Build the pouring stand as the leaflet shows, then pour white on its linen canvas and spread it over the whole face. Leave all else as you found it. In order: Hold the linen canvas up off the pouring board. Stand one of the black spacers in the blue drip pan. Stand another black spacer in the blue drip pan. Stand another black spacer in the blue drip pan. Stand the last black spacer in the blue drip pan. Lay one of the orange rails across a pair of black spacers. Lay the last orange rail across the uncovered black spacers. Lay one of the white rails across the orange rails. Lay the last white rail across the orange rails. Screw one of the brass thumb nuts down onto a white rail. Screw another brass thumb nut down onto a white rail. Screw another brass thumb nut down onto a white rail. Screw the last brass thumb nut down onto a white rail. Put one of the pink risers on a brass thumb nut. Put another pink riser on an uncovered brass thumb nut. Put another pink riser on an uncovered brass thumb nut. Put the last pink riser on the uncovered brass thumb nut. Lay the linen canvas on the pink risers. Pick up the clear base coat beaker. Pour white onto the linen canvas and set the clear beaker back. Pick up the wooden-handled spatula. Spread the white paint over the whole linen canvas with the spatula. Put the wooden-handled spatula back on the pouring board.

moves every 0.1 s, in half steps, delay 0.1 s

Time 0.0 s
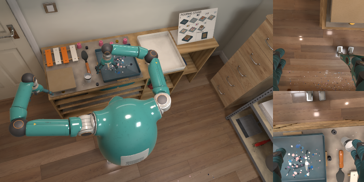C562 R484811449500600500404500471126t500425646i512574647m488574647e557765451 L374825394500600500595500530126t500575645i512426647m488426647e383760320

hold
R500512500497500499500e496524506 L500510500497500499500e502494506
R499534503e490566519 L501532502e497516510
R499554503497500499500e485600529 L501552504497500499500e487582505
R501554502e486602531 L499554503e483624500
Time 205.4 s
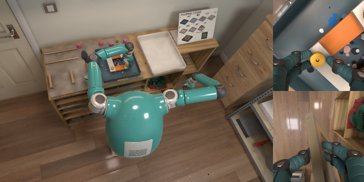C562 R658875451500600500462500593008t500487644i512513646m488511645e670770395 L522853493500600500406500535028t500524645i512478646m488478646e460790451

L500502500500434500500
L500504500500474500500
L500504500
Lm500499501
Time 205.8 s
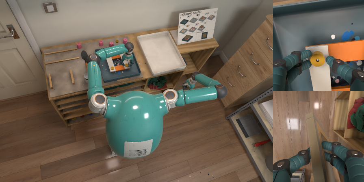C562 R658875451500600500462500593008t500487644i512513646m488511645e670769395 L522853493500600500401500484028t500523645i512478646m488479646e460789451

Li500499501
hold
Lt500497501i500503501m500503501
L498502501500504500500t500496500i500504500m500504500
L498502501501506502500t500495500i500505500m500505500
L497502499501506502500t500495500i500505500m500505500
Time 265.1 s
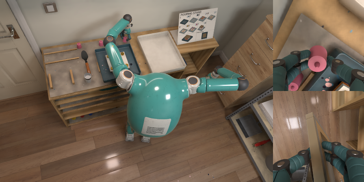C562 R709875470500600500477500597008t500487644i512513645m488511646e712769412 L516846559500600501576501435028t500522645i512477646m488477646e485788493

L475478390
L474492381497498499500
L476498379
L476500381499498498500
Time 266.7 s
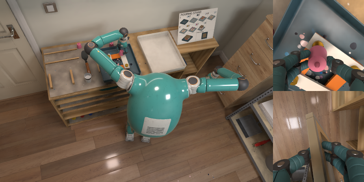C562 R709875470500600500477500597008t500487644i512513645m488511646e712769412 L511845520500600500578500437028t500522645i512477646m488477646e454781470

L509518512
L503520503
L500516500
L500510500
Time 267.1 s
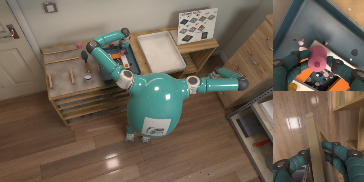C562 R709875470500600500477500597008t500487644i512513645m488511646e712769412 L513848523500600500578500437028t500522645i512477646m488477646e457782473

hold
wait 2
Lt500492498i500506499m500507499
Lt500501500i500501500m500501500
Lt500502500i500499500m500499500
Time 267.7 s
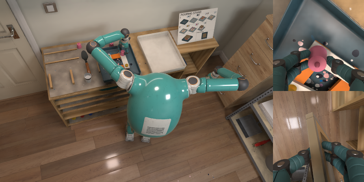C562 R709875470500600500477500597008t500487644i512513645m488511646e712769412 L513849523500600500578500437028t500522645i512477646m488477646e457783473

Lt500502500i500497500m500497500
Lt500503500i500496500m500496500
Lt500506500i500493500m500493500
Lt500506500i500495500
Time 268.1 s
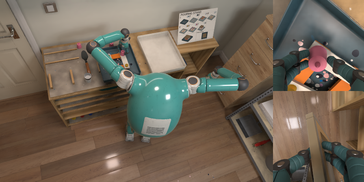C562 R709875470500600500477500597008t500487644i512513645m488511646e712769412 L513849523500600500578500437034t500526645i512474647m488475647e457783473

hold
Lt500502500
hold
L500490500
L500472500500498500500
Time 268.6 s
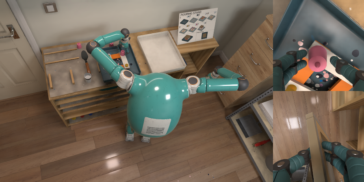C562 R709875470500600500477500597008t500487644i512513645m488511646e712769412 L513849523500600500578500437045t500531645i512469647m488469647e457783473

L489452511500490500500
L473440530500480500500
L453448552500468500500
L435476572501458502500
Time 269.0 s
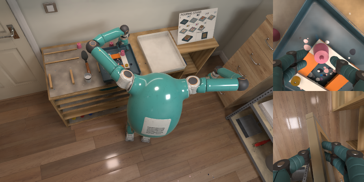C562 R709875470500600500477500597008t500487644i512513645m488511646e712769412 L510840525500600500582500443045t500532645i512469647m488469647e457780473

L424496582501452502500
L421502585500450500500
L428512576500454500500
L441534563501462502500
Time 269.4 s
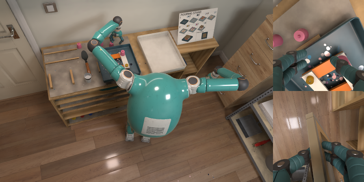C562 R709875470500600500477500597008t500487644i512513645m488511646e712769412 L495837542501600499596499473045t500532645i512469647m488469647e460780476

L461548543501472502500
L482548520503486501500
L496534506503494501500
L500516500
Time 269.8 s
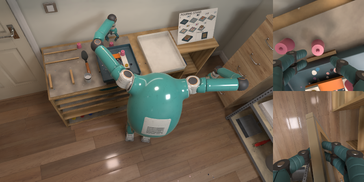C562 R709875470500600500477500597008t500487644i512513645m488511646e712769412 L486845551501600499600499494045t500532645i512469647m488469647e464785480

hold
hold
L500516500
L502532499
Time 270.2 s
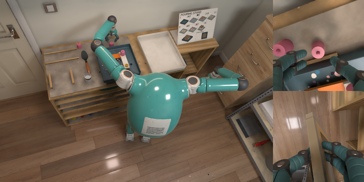C562 R709875470500600500477500597008t500487644i512513645m488511646e712769412 L486847552500600500600500495045t500532645i512469647m488469647e464786480

L502544499
L500544500
L500536500
L500526500
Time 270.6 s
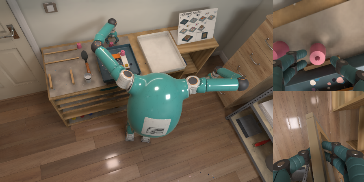C562 R709875470500600500477500597008t500487644i512513645m488511646e712769412 L486855552500600500600500495045t500532645i512469647m488469647e464789481

L500514500
hold
hold
hold
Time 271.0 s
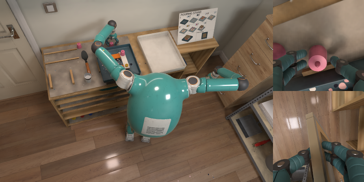C562 R709875470500600500477500597008t500487644i512513645m488511646e712769412 L486859552500600500600500495045t500532645i512469647m488469647e464791481

Lt500495500i500505500m500505500
hold
Lt500495500i500505500m500505500
Lt500495500i500505500m500505500
Lt500495500i500505500m500505500
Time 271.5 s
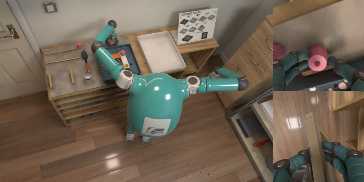C562 R709875470500600500477500597008t500487644i512513645m488511646e712769412 L486859551500600500600500495035t500526645i512474647m488474647e464791481

Lt500495500i500505500m500505500
Lt500501500i500499500m500506500
Lt500494498i500504498m500504498
Lt500488496i500509497m500508497
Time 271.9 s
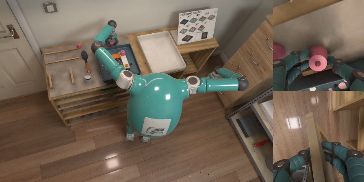C562 R709875470500600500477500597008t500487644i512513645m488511646e712769412 L486859551500600500600500495031t500525646i512476647m488478647e464791481

Lt500484495i500511497m500509497
L500488500t500488496i500508498m500507498
L500466500i500509498m500508498e500478500
L500440489
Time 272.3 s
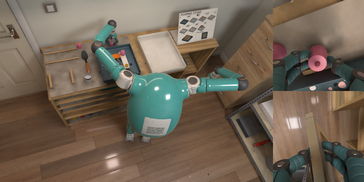C562 R709875470500600500477500597008t500487644i512513645m488511646e712769412 L486857552500600500600500495028t500523645i512477646m488478646e464791481

L497418469t500488496m500509497
L494424438i500510497
L490454405t500487496i500511497m500510497
L490482382t500486495m500511497
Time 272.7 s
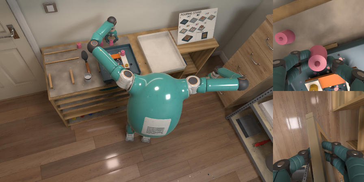C562 R709875470500600500477500597008t500487644i512513645m488511646e712769412 L485842542500600501600500495028t500523645i512477646m488478646e458782475

L489496374t500484494i500513496m500512496
L489500376
L489502380
L490506401
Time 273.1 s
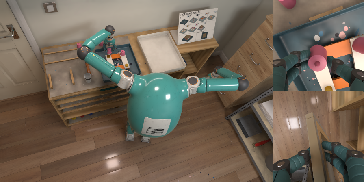C562 R709875470500600500477500597008t500487644i512513645m488511646e712769412 L483841516500600501600500495028t500522645i512477646m488478646e445776455

L495512436497502499500
L498514467
hold
hold
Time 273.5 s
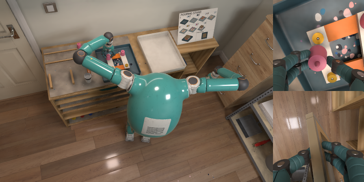C562 R709875470500600500477500597008t500487644i512513645m488511646e712769412 L482843504500600500600500494028t500522645i512477646m488478646e441772443

hold
L499504515
L500508528
L502510538
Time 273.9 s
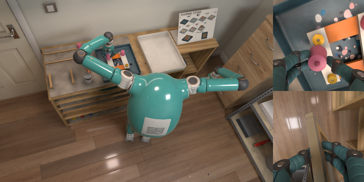C562 R709875470500600500477500597008t500487644i512513645m488511646e712769412 L482844506500600500600500494028t500522645i512477646m488478646e441772444

L502510540e512506532
L502514527e509504524
L501518513e506506515
L500518504e500510506
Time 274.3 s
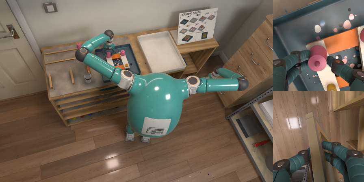C562 R709875470500600500477500597008t500487644i512513645m488511646e712769412 L482846512500600500600500494028t500522645i512477646m488478646e443774450

L499516503e499510503
L500510500e501504502
hold
hold
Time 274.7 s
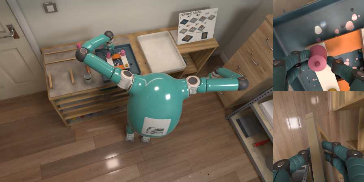C562 R709875470500600500477500597008t500487644i512513645m488511646e712769412 L482849513500600500600500494028t500522645i512477646m488478646e443776451

hold
Lt500488496i500509497m500509497
Lt500496499i500503499m500503499
Lt500501500i500499500m500499500
Lt500502500i500498500m500498500
Lt500503500i500497500m500497500
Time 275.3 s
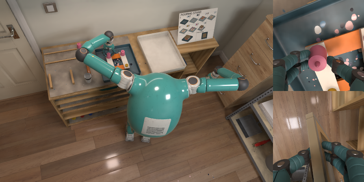C562 R709875470500600500477500597008t500487644i512513645m488511646e712769412 L482849513500600500600500494030t500524645i512476646m488477646e443776451

Lt500504500i500496500m500496500
Lt500507500i500494500m500494500
hold
Li500497500
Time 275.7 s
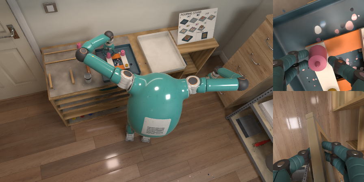C562 R709875470500600500477500597008t500487644i512513645m488511646e712769412 L482849513500600500600500494039t500528645i512472646m488473646e443776451

Lm500498500
L500498500
L500482500
L496462506500502500500
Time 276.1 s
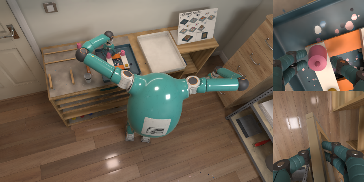C562 R709875470500600500477500597008t500487644i512513645m488511646e712769412 L482849512500600500600500494046t500532645i512469646m488469647e443776451

L484452532500508500500
L470456563500516500500
L458474587500520500500
L452492599500522500500
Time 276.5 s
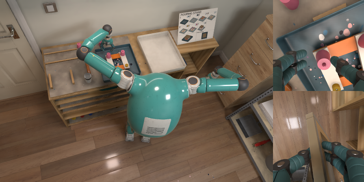C562 R709875470500600500477500597008t500487644i512513645m488511646e712769412 L478839521500600500599500486046t500532645i512469646m488469647e444775453

L449500603500524500500
L450504605501524502500
L453514595503522501500
L460526581503520501500
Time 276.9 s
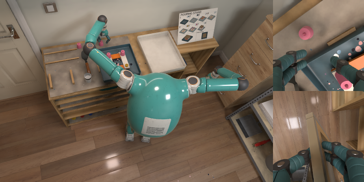C562 R709875470500600500477500597008t500487644i512513645m488511646e712769412 L467839543501600499595499470046t500532645i512469646m488469647e453780468

L473536549501514502500
L490538519
L497526503
hold
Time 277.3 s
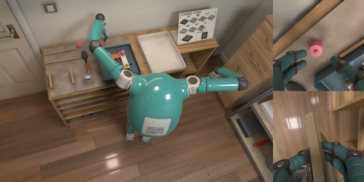C562 R709875470500600500477500597008t500487644i512513645m488511646e712769412 L463847552500600499592499462046t500532645i512469646m488469647e461786478

hold
hold
L496516501
L495532504
L497544503
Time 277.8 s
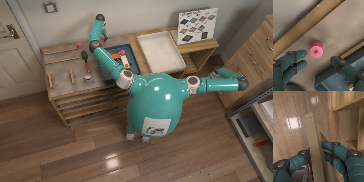C562 R709875470500600500477500597008t500487644i512513645m488511646e712769412 L462848552500600500593500462046t500532645i512469646m488469647e461787478

L499546503e503514503
L498538501
L500524500
L500514500
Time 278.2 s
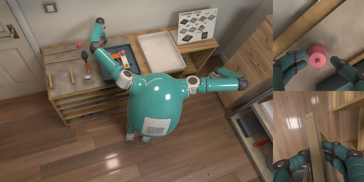C562 R709875470500600500477500597008t500487644i512513645m488511646e712770412 L462857553500600499593500462046t500532645i512469646m488469647e462790479

hold
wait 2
Lt500495500i500505500m500505500
hold
Lm500505500
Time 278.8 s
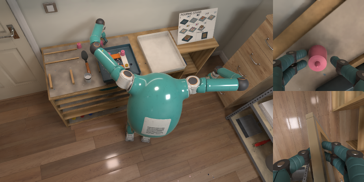C562 R709875470500600500477500597008t500487644i512513645m488511646e712770412 L462859553500600500593500462044t500531645i512470646m488470647e462791479

Lt500495500i500505500m500505500
Lt500495500i500504500m500505500
Li500504500m500505500
Lt500501500i500499500m500505500
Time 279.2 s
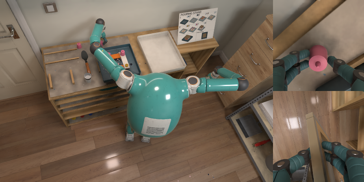C562 R709875470500600500477500597008t500487644i512513645m488511646e712770412 L462859553500600500593500462032t500525645i512475646m488476646e462791479

Lt500497499i500502499m500502499
Lt500490497i500507498m500506498
Lt500486496i500509498m500507498
L502488499t500490497i500507498m500506498
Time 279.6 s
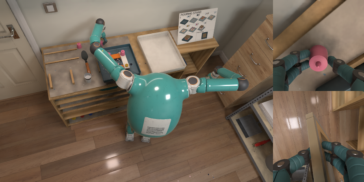C562 R709875470500600500477500597008t500487644i512513645m488511646e712770412 L462859553500600500593500462030t500524645i512476646m488478646e462791479

L503468497t500489497i500508498m500508498
L513442489
L529420476i500510498m500509498
L547412461t500489496m500509497
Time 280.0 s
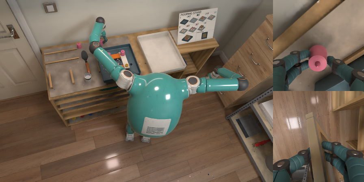C562 R709875470500600500477500597008t500487644i512513645m488511646e712770412 L463852552500600500593500462029t500523645i512476646m488478646e460788477

L561416447t500487496i500511497m500510497
L574436436t500486495i500512496m500511496
L584466428500502500500t500484494i500513496m500512496
L592486422
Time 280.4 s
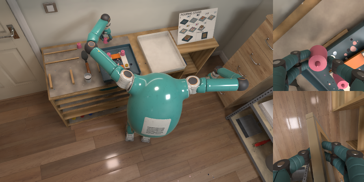C562 R709875470500600500477500597008t500487644i512513645m488511646e712770412 L476836541499600500593501462028t500523645i512477646m488478646e454779470

L594498422
L594500420e492486486
L592502420e498490494
L594500422497502497500e503490503
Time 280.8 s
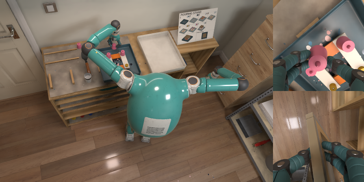C562 R709875470500600500477500597008t500487644i512513645m488511646e712769412 L495834524499600501592501461028t500523645i512477646m488479646e451776464

L596502421
L594498422
L592500420500500500500
L590502421
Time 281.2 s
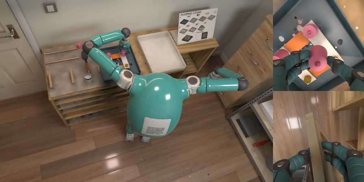C562 R709875470500600500477500597008t500487644i512513645m488511646e712770412 L516834507500600500592500460028t500523645i512477646m488479646e453774467

L588504426
L572512441
L545524461
L523526481
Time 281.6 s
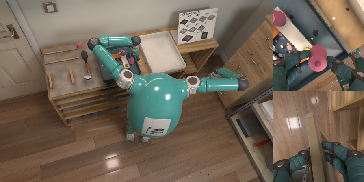C562 R709875470500600500477500597008t500487644i512513645m488511646e712770412 L534835492499600501592501460028t500523645i512477646m488479646e461776476

L508514493499502498500
L501502497499502498500
hold
hold
